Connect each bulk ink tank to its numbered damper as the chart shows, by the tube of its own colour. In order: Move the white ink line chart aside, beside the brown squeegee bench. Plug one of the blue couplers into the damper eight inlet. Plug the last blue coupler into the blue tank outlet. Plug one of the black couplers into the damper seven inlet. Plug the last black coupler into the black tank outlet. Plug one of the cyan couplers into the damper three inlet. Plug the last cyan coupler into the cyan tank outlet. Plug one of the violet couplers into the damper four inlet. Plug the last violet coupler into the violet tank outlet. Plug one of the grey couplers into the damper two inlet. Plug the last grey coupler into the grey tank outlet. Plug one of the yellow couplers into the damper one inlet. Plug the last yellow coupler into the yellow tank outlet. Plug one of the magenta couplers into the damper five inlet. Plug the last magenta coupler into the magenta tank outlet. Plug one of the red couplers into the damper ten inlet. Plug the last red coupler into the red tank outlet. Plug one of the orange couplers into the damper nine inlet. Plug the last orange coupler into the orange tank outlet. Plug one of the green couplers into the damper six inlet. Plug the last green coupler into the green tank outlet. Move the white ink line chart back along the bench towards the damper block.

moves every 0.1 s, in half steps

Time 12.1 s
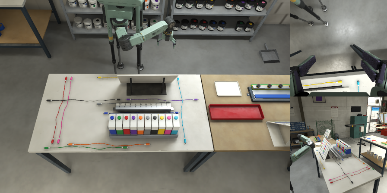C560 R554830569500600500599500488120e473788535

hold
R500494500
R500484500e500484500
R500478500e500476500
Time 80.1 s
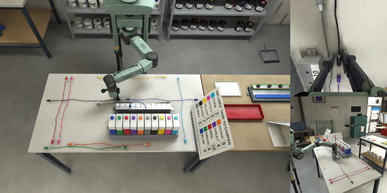C560 R453858455509600501499499600019e521802507

hold
hold
hold
hold
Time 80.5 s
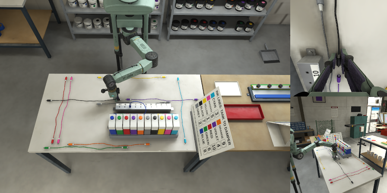C560 R453858455509600501499499600013e521802507

hold
hold
R503492500497502500500
R507478497497508500500
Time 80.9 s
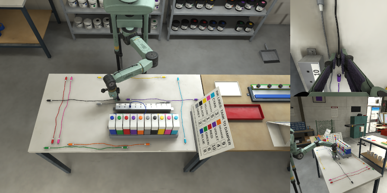C560 R453857455509600499500501600012e521802507

R511464495494528498500
R513452495489554495500e513470516
R516450494484576489500e520468521
R517452497481592482500e526472526
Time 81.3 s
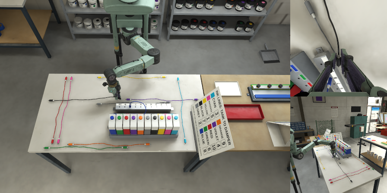C560 R456847454511598485544508590012e524797510

R521460498481602475500e531474529
R523464502482602470500e536478532
R527468504482600463500e538478536
R530472506484596457500e537476541
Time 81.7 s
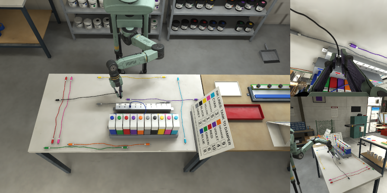C560 R461839455515591461594499534012e532792518

R533476509486592451500
R535476510486594444500e542502537
R534478511486588439500e541500539
R536482511487584435500e541508539
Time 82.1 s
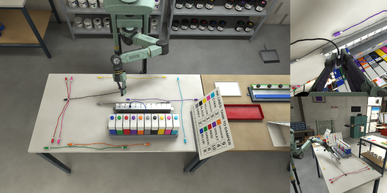C560 R469834457518578440586458471012e540790526

R538482512487580428500e541504543
R539484510488576423500e541510543
R540484506487572418500e536500547
R539486500488566416500e534504546
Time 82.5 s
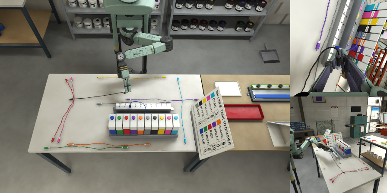C560 R477830459520560422522420444012e549791536

R539490493490560410500e530512538
R536494484489554407500e524510532
R531496473490550403500e516498526
R525498468489544400500e508500513
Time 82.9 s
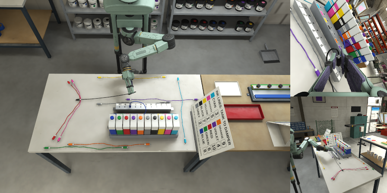C560 R485829454521538410445429457012e554792543

R520504465489536400500e504510498
R516508460491530398500e499514487
R515516454490524405500e495516482
R516530450492516424500e491518474
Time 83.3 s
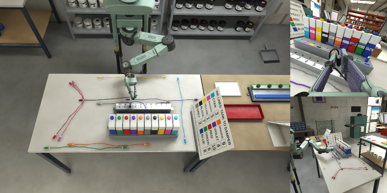C560 R488832445521516404404484476012e553795541

R512536455496508451500
R508532464497504476500
R506522477499502492500
R504510491
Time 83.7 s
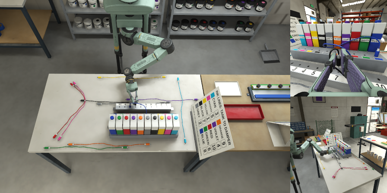C560 R490838438521510403402500479012e551797536

hold
hold
hold
hold
R498508499
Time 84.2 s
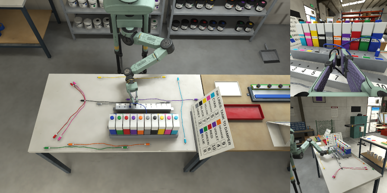C560 R490838438521510403402500479012e552797536

R498514499
R500512500
R500506500
hold
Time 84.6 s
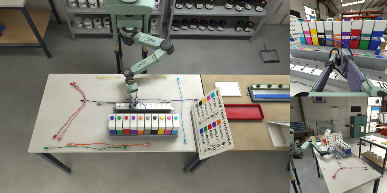C560 R490840438521510403402500479012e551799535

hold
hold
hold
hold
R497506498
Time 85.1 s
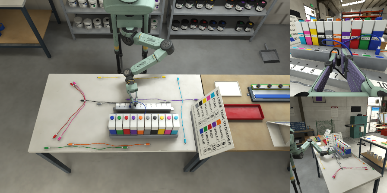C560 R490840438521510403402500479012e551799535

R496510495
R496512495
R500510500
R505506506
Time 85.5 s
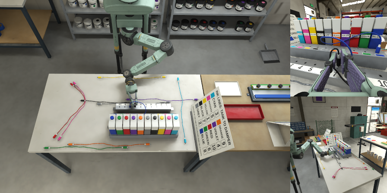C560 R489843438521510403402500479012e551801534

R512502514
R514500515
R511500512
R508502510
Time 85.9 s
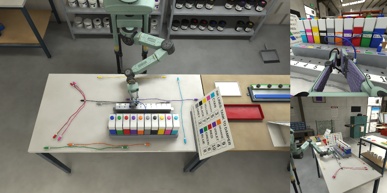C560 R492843441521510403402500479012e553800537

R507500507
hold
R500500500
R495500494
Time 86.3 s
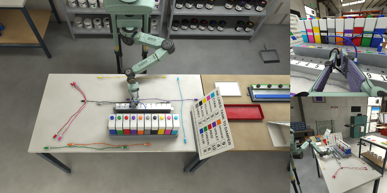C560 R492843441521510403402500479012e554800538

R489500488
R486500485
R489500488
R495502494
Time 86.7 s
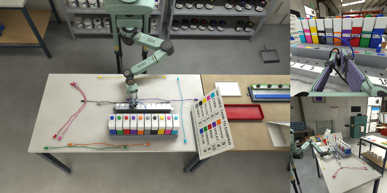C560 R490843438521510403402500479012e552801535

hold
R500506500
R500512500
R500522500503500500500
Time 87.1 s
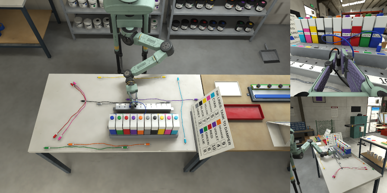C560 R490844438521510403402500479012e552802534

R500532500506500502500
R500542500510500502500
R500552497513500502500
R500550497515500503500
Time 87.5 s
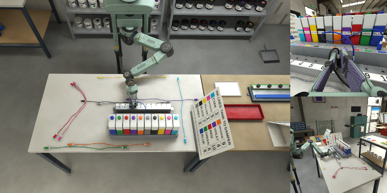C560 R490846438521509403402500479012e551804533

R501542498
R500526500509502501500
R499510502506502499500
R499500502504500501500
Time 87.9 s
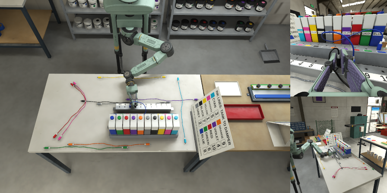C560 R490846438521510403402500479012e552804534

R499494502503500500500
hold
R499492502
hold
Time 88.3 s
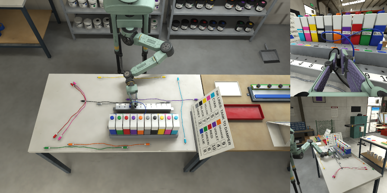C560 R490846438521511403402500479012e552803534

hold
R499498502
hold
hold
hold
R500500500
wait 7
R500500500500500500512
hold
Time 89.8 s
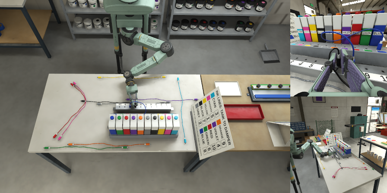C560 R490846438521511403402500479012e552803534

hold
hold
R500500503
R496496517500500503500
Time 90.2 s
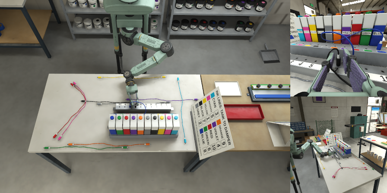C560 R490846439521511403402500479024e552803534

R489488536504500505500
R473480559511498515500
R457472575519496528500
R435466572530492541500
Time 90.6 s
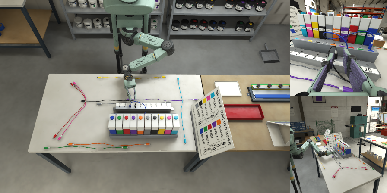C560 R484842450520521404403490477024e553801537

R414462560537488548500
R395466539541484553500e447506426
R384474519544480553500e423512405
R378484503543478550500e401506401
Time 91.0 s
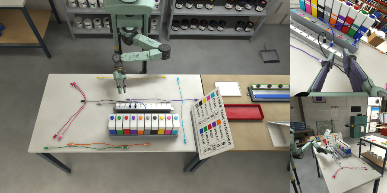C560 R463834459516554418415465460024e543803523

R373492494544474548500e394484414
R372494488547470545500e386474425
R375496486545468541500e388470441
R378498486544466538500e387486448
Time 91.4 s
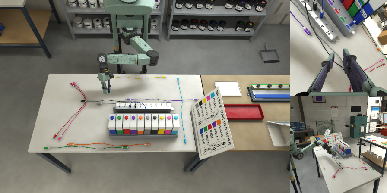C560 R436833457508583444441459430024e519798507

R377496484546462535500e379510450
R373498482549460532500e372520457
R376500482549460527500e364516468
R388508485546462522500e374516481
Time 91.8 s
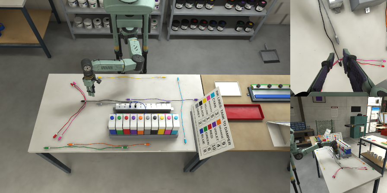C560 R409832454498598480474480406024e490800497

R406518488537468516500e394520492
R434526490526476511500e426520497
R464528492514486508500
R487516494505494503500
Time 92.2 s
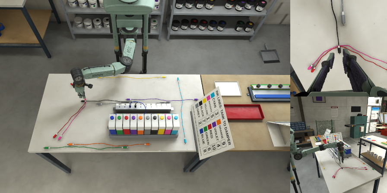C560 R394837452492600501492500400024e472804496

hold
hold
hold
hold
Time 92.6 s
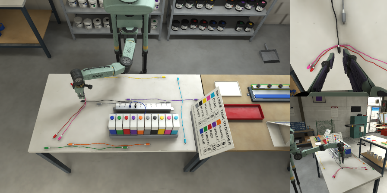C560 R393838452491600501493500400024e472805496

R501522498498496499500
R502546497498492499500
R502564497500488500500
R501568498502488501500
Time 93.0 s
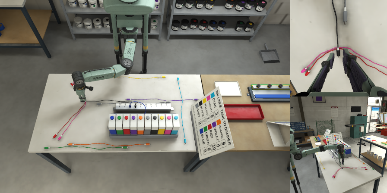C560 R393846451492600500499500400024e474809495

R501562498500492500500e512530496
R501550498e511518498
R500532500e506514499
R500518500
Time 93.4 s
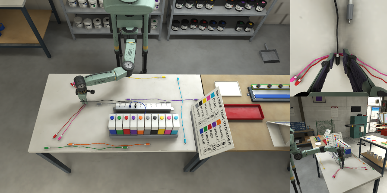C560 R394857451492600500502500400024e476815495

hold
hold
R500504500
R500504500500500500490
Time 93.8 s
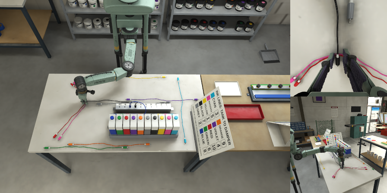C560 R394857451491600500502500400024e476815495

R500504500500500500490
R500504500500500500490
R501504498500500500490
R501504498500500500493
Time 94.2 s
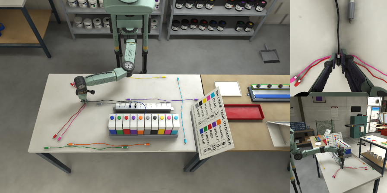C560 R394858452491600500502501400013e476815495

R501504498498500499493
R500504497498500499493
R500504497500500500493
hold
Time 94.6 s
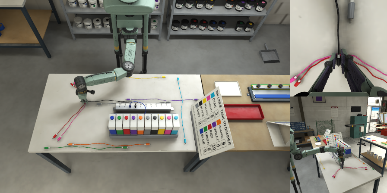C560 R394858452491600500502501400012e476815495

hold
hold
hold
R505486496496502499500
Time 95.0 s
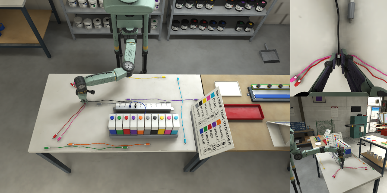C560 R394857452491600500502500400012e476815495

R513466495491504499500
R529436493481512499500
R547420492471520497500e557452506
R572422492461526492500e588450513
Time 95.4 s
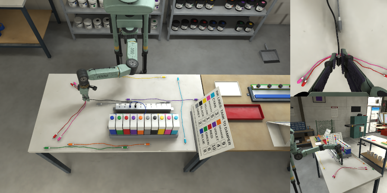C560 R402843450492598483491483402012e483809495

R593434492454532490500e614458521
R609454494451534486500e625470531
R617464494449532482500e631480543
R621472494449530479500e629484553
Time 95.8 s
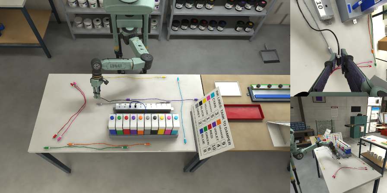C560 R425834448495586449465451421012e510802502

R620474496451528476500e625484565
R624476497451526473500
R622474497450524470500
R620474496451522468500
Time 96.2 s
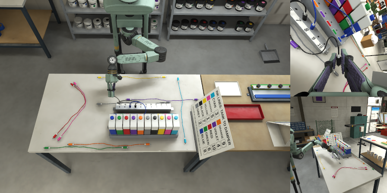C560 R452828448497562422440436452012e537800518

R623474496451520466500e604504609
R623474496452516464500e594508617
R623474496452514464500e582518623
R623474498460512462500
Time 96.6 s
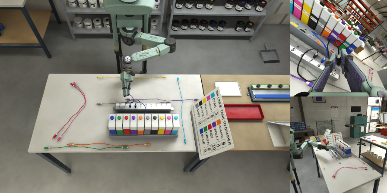C560 R478822447499531405419444482012e557803544

R620474496472508463500
R621478487484508464500
R618484478494508464500
R607494458498508464500
